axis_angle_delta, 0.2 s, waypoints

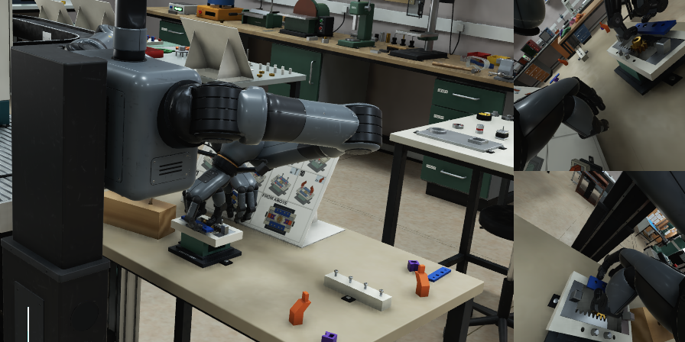R 259 -17 77, -1 2 -100, -99 16 1, 8, tips 18 29 108, 25 61 109, 6 45 63, -14 42 56. L 445 60 46, 0 0 -100, 9 100 0, 19, tips 17 -29 123, 25 -64 125, 6 -64 125, -13 -41 67. Base. Camera -892 -1221 734, 71 64 -29, 69 -72 8

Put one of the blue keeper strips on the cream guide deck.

right position: 0.0 0.0 -0.3; gripper: 0.0; thumb: 0.3 1.6 -0.8; index: -0.1 -1.6 -1.1; middle: 0.0 0.0 0.0; ring: 0.0 0.0 0.0
left position: 0.0 0.0 0.0; gripper: 1.9; thumb: 0.0 0.0 0.0; index: 0.0 -0.1 0.0; middle: 0.0 0.0 0.0; ring: 0.0 0.0 0.0
base: 0.0 0.0 0.0
